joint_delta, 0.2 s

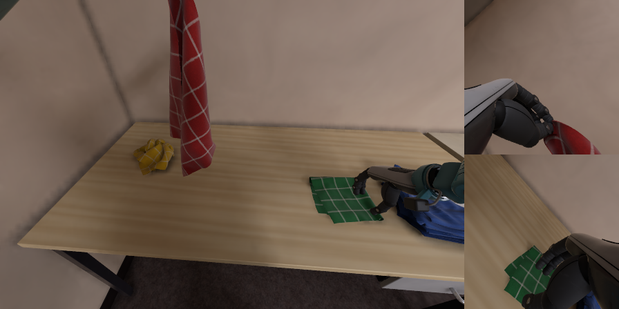R joints 100 88 -96 132 61 -59 47, 436 -346 962, 0 0 -100, 100 8 0, 44, tips 15 18 124, 21 76 125, 4 77 126. L joints 115 34 -63 108 33 -76 62, 584 98 1381, 81 -14 -57, -57 9 -82, 0, tips 17 -43 123, 23 -53 124, 4 -51 123. Torso joints 277. Base. Head 0 40. Camera 165 -1 1342, 77 0 -64, 0 -100 0

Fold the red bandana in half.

R500496500499500498502501t500500500i500499500m500500500 L499502500499500503500501t501480491i497514493m501505498 B492498464
